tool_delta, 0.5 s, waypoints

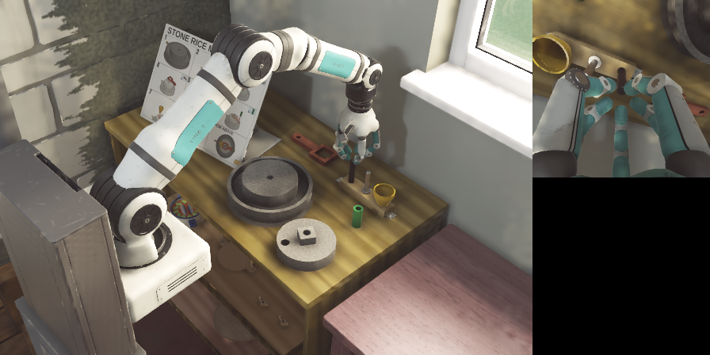R 227 1080 1337, 0 100 0, -14 0 99, 27, tips 0 -24 145, 19 -6 144, 12 16 144, -12 16 144, -19 -6 144. Base. Camera 1199, 0 66 76, 100 0 0

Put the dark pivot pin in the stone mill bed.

R500499499500500500510t500497502i506499503m504505503r496505503l494498503
